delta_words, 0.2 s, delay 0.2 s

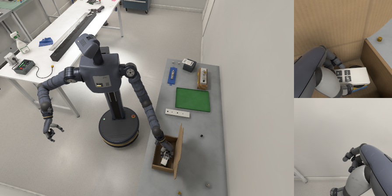R -635 1074 448, 56 77 -31, -48 0 -88, 47, tips 15 4 124, 15 89 126, 6 43 75, -10 40 66, -21 39 60. L 153 1219 338, -12 83 -54, -98 0 22, 25, tips 15 -18 124, 15 -70 126, 7 -45 63, -10 -43 56, -22 -42 51. Base. Camera 2126, 0 81 59, 100 -1 0

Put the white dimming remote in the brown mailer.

R right 0t500500500i500500500m500500500r500500500l501500500 L up 1 away 2 tipaway 0 open 9t500508500i501489500m500501503r500501502l500500500 B500500500
